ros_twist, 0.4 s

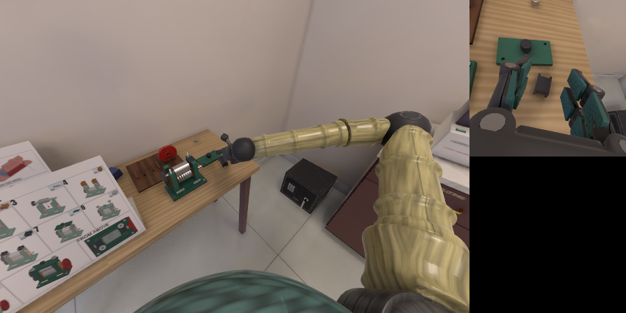R 719 -108 875, 75 17 -64, 22 -98 -1, 54. Camera 133 -20 1360, 74 -17 -65, -23 -97 0

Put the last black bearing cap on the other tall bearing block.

twist: {linear: {x: 0.007, y: -0.002, z: -0.031}, angular: {x: 0.01, y: 0.01, z: -0.01}}
gripper: {position: 0.054}
